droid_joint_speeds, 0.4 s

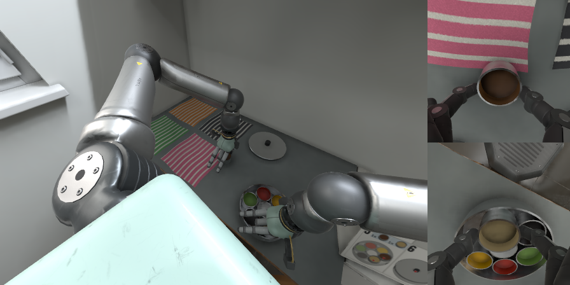R joints 106 9 -105 133 -69 -1 86, 317 -2 861, 6 5 -100, -60 80 0, 53, tips 0 -36 145, 23 104 128, 0 34 146, -23 102 130. L joints 110 56 -126 117 -69 2 -28, 450 312 818, -1 0 -100, 100 8 -1, 52, tips 0 36 145, 23 -102 129, 0 -34 146, -23 -94 136. Torso joints 663. Base. Head 45 48. Camera 110 58 1388, 47 47 -74, 71 -71 0

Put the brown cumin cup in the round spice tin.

[-0.04, -0.01, -0.03, -0.01, 0.01, -0.05, -0.01, 0.70, 0.000, 0.000, 0.000, 0.000, 0.000, 0.000, 0.000, 0.000, 0.000, 0.000, 0.000, 0.000, 0.00, 0.00, 0.00, 0.00, 0.00, 0.00, 0.00, 0.71, 0.000, 0.000, 0.000, 0.000, 0.000, 0.000, 0.000, 0.000, 0.000, 0.000, 0.000, 0.000, 0.000, 0.000, 0.000, 0.000, 0.00, 0.00]
